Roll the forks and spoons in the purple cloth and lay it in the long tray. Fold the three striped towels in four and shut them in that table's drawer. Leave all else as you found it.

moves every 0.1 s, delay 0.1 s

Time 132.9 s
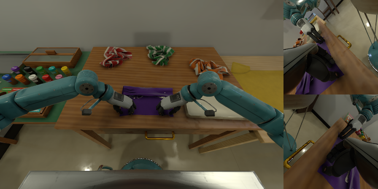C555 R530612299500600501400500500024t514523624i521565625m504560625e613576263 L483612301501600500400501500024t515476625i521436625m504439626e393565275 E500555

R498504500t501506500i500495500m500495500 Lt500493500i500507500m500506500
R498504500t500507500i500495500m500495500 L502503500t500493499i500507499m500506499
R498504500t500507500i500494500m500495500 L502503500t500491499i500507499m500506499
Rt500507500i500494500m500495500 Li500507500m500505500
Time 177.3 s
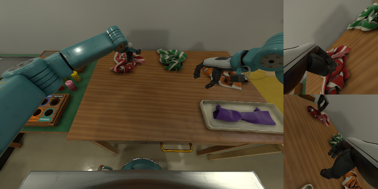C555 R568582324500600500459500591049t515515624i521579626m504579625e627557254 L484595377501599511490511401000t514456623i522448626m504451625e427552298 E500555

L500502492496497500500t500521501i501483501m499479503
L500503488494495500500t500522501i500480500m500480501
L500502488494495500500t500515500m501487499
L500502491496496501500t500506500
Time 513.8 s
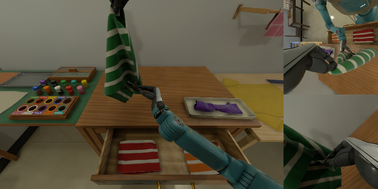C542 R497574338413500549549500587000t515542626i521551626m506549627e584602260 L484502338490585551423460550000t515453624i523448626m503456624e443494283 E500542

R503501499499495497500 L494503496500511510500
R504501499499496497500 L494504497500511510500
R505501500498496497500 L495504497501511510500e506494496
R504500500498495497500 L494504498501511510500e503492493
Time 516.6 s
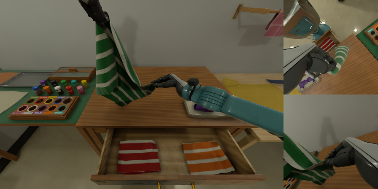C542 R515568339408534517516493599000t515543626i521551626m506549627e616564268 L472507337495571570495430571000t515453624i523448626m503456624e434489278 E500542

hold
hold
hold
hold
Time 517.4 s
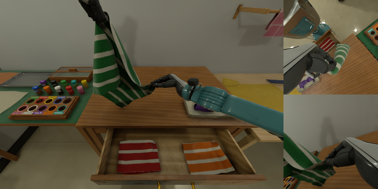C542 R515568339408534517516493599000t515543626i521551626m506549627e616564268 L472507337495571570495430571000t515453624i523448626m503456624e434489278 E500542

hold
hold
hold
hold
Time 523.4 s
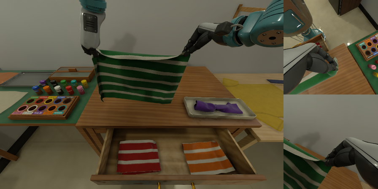C542 R544535344463584538501459591000t515543625i521551626m506549626e621527267 L455534344468573561499436576000t515453624i523448626m503456624e429497284 E500542

hold
hold
hold
hold
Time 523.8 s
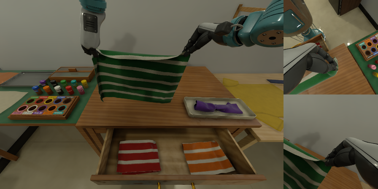C542 R544535344463584538501459591000t515543625i521551626m506549626e621527267 L455534344468573561499436576000t515453624i523448626m503456624e429497284 E500542

hold
hold
hold
hold
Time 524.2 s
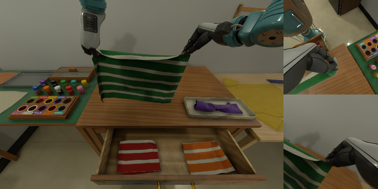C542 R544535344463584538501459591000t515543625i521551626m506549626e621527267 L455534344468573561499436576000t515453624i523448626m503456624e429497284 E500542

hold
hold
R500501498 L500501498501499501500
R500501496e502498497 L500502496502498503500
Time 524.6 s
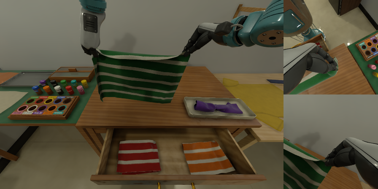C542 R544535344463584538501459591000t515543625i521551626m506549626e621527267 L455534344468573561498435576000t515453624i523448626m503456624e429497284 E500542

R501502494501500500500e502496495 L500503494503496504500
R501502492e504499494 L500504492504495505500
R501502491 L499504492505495505500
R501502491 L499504492505495506500
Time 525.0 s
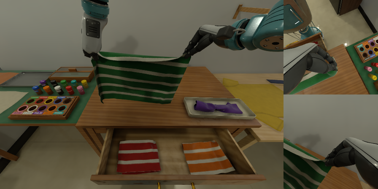C542 R544536341463584539502458591000t515543625i521551626m506549626e622527265 L455535341460567562498431573000t515453624i523448626m503456624e428496283 E500542

R501502491501500499500 L499503492505494506500
R501503490 L500504492505494506500
R501503491 L500504492505494505500
R500502491 L500504492505495505500
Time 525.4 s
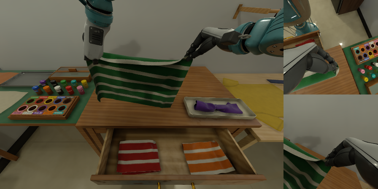C542 R544537337463584540501458591000t515543625i521551626m506549626e624527263 L454536338449558564499426567000t515453624i523448626m503456624e428494282 E500542

R500502491501500500500 L500504492505495506500
R501502490 L500505492505494506500
R502503491 L500505492505494505500e505495497
R501503492 L499504493504495505500
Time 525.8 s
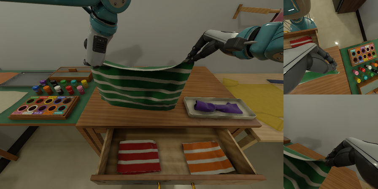C542 R544537333463583541501457590000t515543625i521551626m506549626e626528261 L454538335440549563500421561000t515453624i523448626m503456624e429493281 E500542

R500502493 L499503494503496504500
R500501495501500500500 L500502496502497503500
L500501498
hold
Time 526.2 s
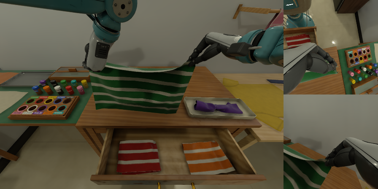C542 R545538331463583541501456590000t515543625i521551626m506549626e627529259 L454539333434543562501418558000t515453624i523447626m503456624e431492280 E500542

hold
hold
hold
hold
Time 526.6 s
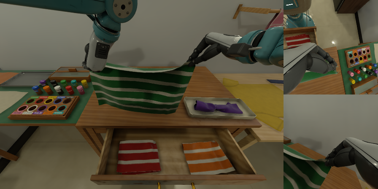C542 R545538331463583541501456590000t515543625i521551626m506549626e627529259 L454539332434543562501418558000t515453624i523447626m503456624e431492280 E500542

hold
hold
hold
hold
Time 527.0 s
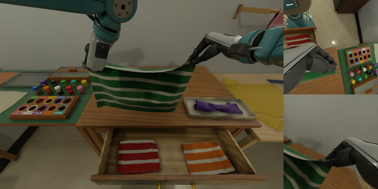C542 R545538331463583541501456590000t515543625i521551626m506549626e627529259 L454539332434543562501418558000t515453624i523447626m503456624e431492280 E500542

hold
hold
hold
hold
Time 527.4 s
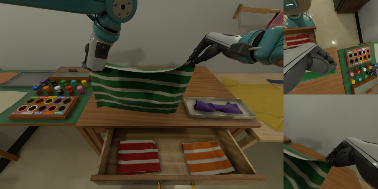C542 R545538331463583541501456590000t515543625i521551626m506549626e627529259 L454539332434543562501418558000t515453624i523447626m503456624e431492280 E500542

hold
hold
hold
hold
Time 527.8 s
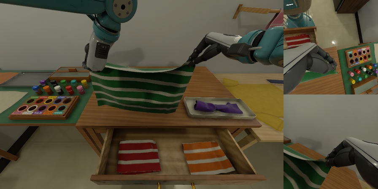C542 R545538331463583541501456590000t515543625i521551626m506549626e627529259 L454539332434543562501418558000t515453624i523447626m503456624e431492280 E500542

hold
hold
hold
hold
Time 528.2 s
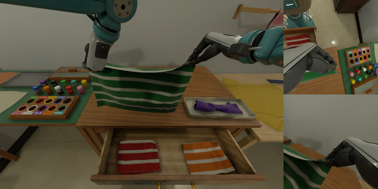C542 R545538331463583541501456590000t515543625i521551626m506549626e627529259 L454539332434543562501418558000t515453624i523447626m503456624e431492280 E500542

hold
hold
hold
hold
R501500496499500500500 L500500495
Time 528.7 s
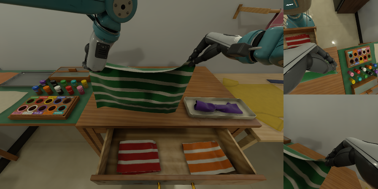C542 R545538331463583541501456590000t515543625i521551626m506549626e627529259 L454539332434543562501418558000t515453624i523447626m503456624e431492280 E500542

R501500492 L499501489
R500500487498501499500 L498501483
R500502485497501498500 L498502480
R500503485496500498500 L498504480
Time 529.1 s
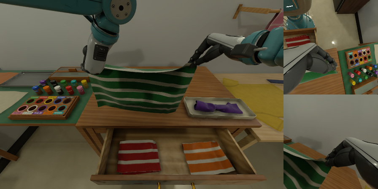C542 R545538328464584540502457590000t515543625i521551626m506549626e627529258 L453539328434543562501418558000t515453624i523447626m503456624e429491279 E500542

R501504485496500499500 L498506481e493495494
R501504486496501499500 L498507482500499500500e495495494
R500505488496501498500 L498508483
R500506490496500498500 L499509486
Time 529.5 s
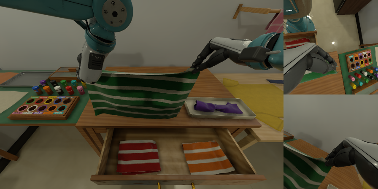C542 R545540321465587536502462593000t515543625i521551626m506549626e628528256 L452541320434543562501418557000t515453624i523447626m503456624e426489277 E500542

R500506491496500499500 L499509489500500500500
R500507492497501499500 L499510490
R500508494497501499500 L499511491
R500511495497500499500 L500514492
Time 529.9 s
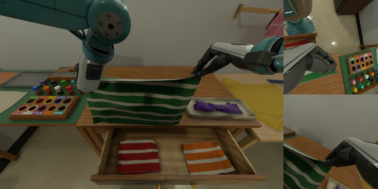C542 R545543317467589532502467594000t515543625i521551626m506549626e628528256 L452545315434542562501418557000t515453624i523447626m503456624e424489276 E500542

R501513495497500499500 L500516494
R501515496498500499500 L500518495
R500515497498500499500 L500519495
R500513498498500499500 L500516497e502503504
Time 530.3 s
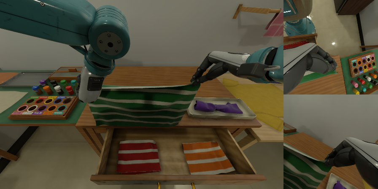C542 R545548315468590529501470595000t515543625i521551626m506549626e629529255 L452552312434542562501418557000t515453624i523447626m503456624e424491278 E500542

R500509499 L500510499e502501502
L500505500
R500502500
hold
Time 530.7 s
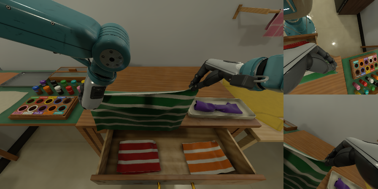C542 R545552315469591527501472596000t515543625i521551626m506549626e629530256 L452557311434542562501418557000t515453624i523447626m503456624e425492279 E500542

hold
hold
hold
hold
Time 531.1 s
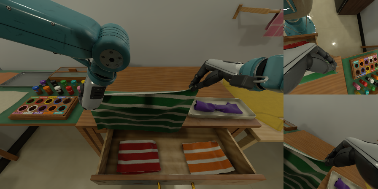C542 R545552315469591527501472596000t515543625i521551626m506549626e629530256 L452557311434543562501418557000t515453624i523447626m503456624e424492279 E500542

hold
hold
hold
hold
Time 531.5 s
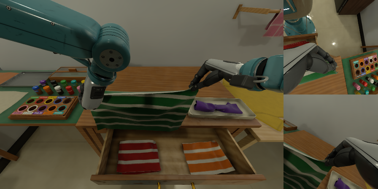C542 R545552315469591527501472596000t515543625i521551626m506549626e629530256 L452557311434543562501418557000t515453624i523447626m503456624e424492279 E500542

hold
hold
hold
hold
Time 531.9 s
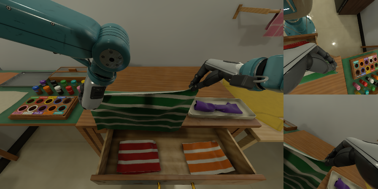C542 R545552315469591527501472596000t515543625i521551626m506549626e629530256 L452557311434543562501418557000t515453624i523447626m503456624e424492279 E500542

hold
R501502505 L500501505
R501504510501500500500 L500503511
R501507516503500501500 L500506519
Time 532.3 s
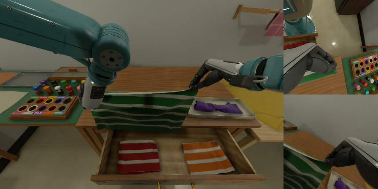C542 R545553315469591527501472596000t515543625i521551626m506549626e629531256 L452557312434543562501418557000t515453624i523447626m503456624e425492280 E500542

R500509520504500501500e501504502 L500508523
R501510522505500501500 L500509525
R501510522505500501500 L500509526
R501511522504500502500 L501510525e509509508
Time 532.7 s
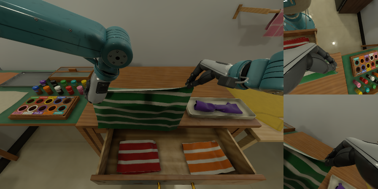C542 R545556323468589532501467594000t515543625i521551626m506549626e628533257 L452560321434543562501418558000t515453624i523447626m503456624e426496283 E500542

R500511522504499501500 L501510525
R500512522504499501500 L501511524501500500500
R500513523503500500500 L500512524
R501514523502501500500 L500513524502501500500
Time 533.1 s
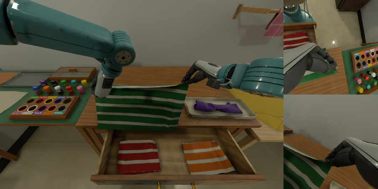C542 R545561333466587536501462592000t515543625i521551626m506549626e627536260 L452564332434543562501418557000t515453624i523447626m503456624e430501287 E500542

R501514522502500500500 L500513524502501500500e503520511
R501514522503500500500 L500513523
R500514522503500500500 L500513523501500500500
R500514522503500500500 L501513523502500500500
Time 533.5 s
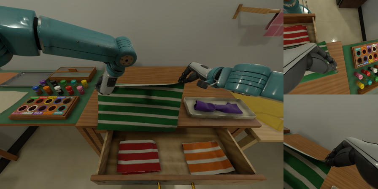C542 R546566342466586539501459591000t515543625i521551626m506549626e625540263 L452570342434542563501417556000t515453624i523447626m503456624e432508291 E500542

R501514522e492505510 L501513524
R501514522502500500500e493504509 L500513524e507522508
R501514523 L500512524501501500500e509522508
R501514523502501500500 L500512524502501500500e511520507
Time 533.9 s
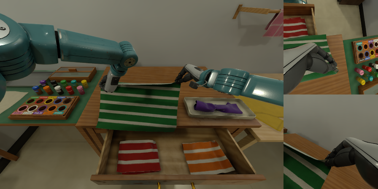C542 R546573352466585541501456590000t515543625i521551626m506549626e622542268 L453575352434541563501416555000t515453624i523447626m503456624e436516295 E500542

R501513523 L501511524e514517505
R500514522 L501512524501500500500e516518503
R500512522501500500500 L501512525502500500500e520518503
R501513522502500500500 L501512524
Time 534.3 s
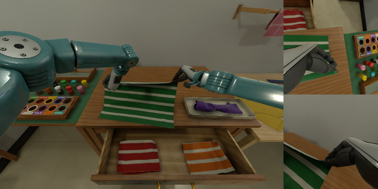C542 R546579362467584543502455589000t515543625i521551626m506549626e618545272 L453580362434540564501415553000t515453624i523447626m503456624e442524297 E500542

R501513522 L501511523
R500509518 L500509518501500500500
R500506511501500500500 L500506512
R500502505 L500502506
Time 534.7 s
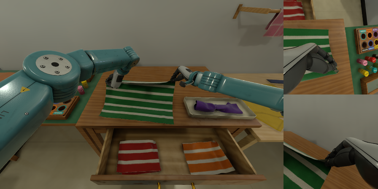C542 R546583371467583544501454589000t515543625i521551626m506549626e614548276 L453585371434539564501415552000t515453624i523447626m503456624e452533297 E500542

hold
L500500500501501500500
R501500500
hold
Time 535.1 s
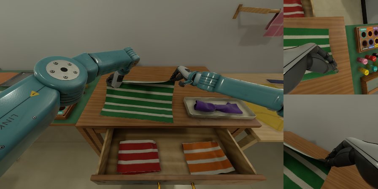C542 R546584372466583545502453588000t515543625i521551626m506549626e613549277 L453585373434538565501414552000t515453624i523447626m503456624e454535297 E500542

hold
R500500500
hold
hold
R500502497501500500500 L499501500e498505501
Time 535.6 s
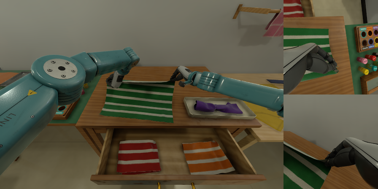C542 R546584372467583545502453588000t515543625i521551626m506549626e613549277 L453585373434538565501414551000t515453624i523447626m503456624e454535297 E500542

R499504494 L499503499
R498506489501502500500 L498506498499501500500
R497508485502503500500 L498506497499503500500
R498510483502503500500 L498507495499503500500
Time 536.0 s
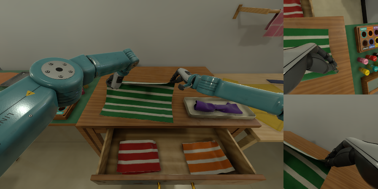C542 R546586369467582546503452588000t515543625i521551626m506548626e614551276 L453587373435539565502415552000t515453624i523447626m503456624e452536297 E500542

R498510482502502500500 L498507494500503500500
R498510482502502500500e505508493 L498509493500503500500e484501501
R497510483503503500500e504508494 L497509493499502500500
R497511483503503499500 L497510491499502500500
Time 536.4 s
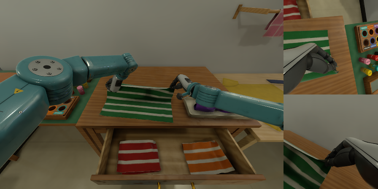C542 R545590362469581550506449586000t515543625i521551626m506548626e616555272 L452591370438539568504415552000t515453624i523447626m503456624e446535298 E500542

R498512483502502499500 L498510490499502500500
R498512484503502499500 L498510488498501500500
R498512484503502499500 L498511486498501500500
R497512484503502499500 L498512485498501500500
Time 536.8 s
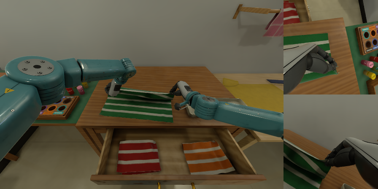C542 R544595355472579555509445583000t515543625i521551626m506548626e617560270 L451595365440540569506416554000t515453624i523447626m503456624e440536298 E500542

R497512483 L497511484499501500500
R498513483502501499500 L498511484499501500500
R498512484503501499500 L498511485498501500500
R498512484503502499500 L498511485498501500500
